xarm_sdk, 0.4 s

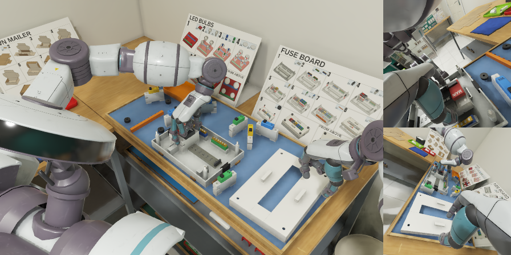R 565 -408 161, -1 0 -100, 57 82 0, 30, tips 21 23 153, 22 93 155, 9 54 92. L 681 42 71, -1 0 -100, 94 -34 0, 51, tips 22 -9 153, 21 -105 155, 9 -56 78. Camera -44 -398 824, 66 38 -65, 46 -89 -6
right.set_servo_cartesian([564.8, -408.0, 161.0, -179.8, -0.5, 145.2])
right.set_gripper_position(211)
right.move_thumb(21.4, 23.2, 152.9)
right.move_index(21.6, 92.5, 154.6)
right.move_middle(8.6, 53.8, 92.2)
left.set_servo_cartesian([681.1, 42.2, 70.9, -179.8, 0.2, 70.0])
left.set_gripper_position(367)
left.move_thumb(21.8, -8.8, 153.5)
left.move_index(21.1, -104.8, 154.7)
left.move_middle(8.7, -56.3, 78.3)

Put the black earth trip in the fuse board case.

right.set_servo_cartesian([588.8, -381.8, 157.8, -179.8, -0.5, 141.0])
right.set_gripper_position(316)
right.move_thumb(21.4, 12.4, 152.9)
right.move_index(21.6, 103.4, 154.6)
right.move_middle(8.5, 54.0, 92.5)
left.set_servo_cartesian([680.8, 42.1, 66.7, -180.1, 0.2, 70.0])
left.set_gripper_position(260)
left.move_thumb(22.8, -34.6, 151.3)
left.move_index(23.7, -79.3, 152.5)
left.move_middle(8.7, -56.4, 78.2)
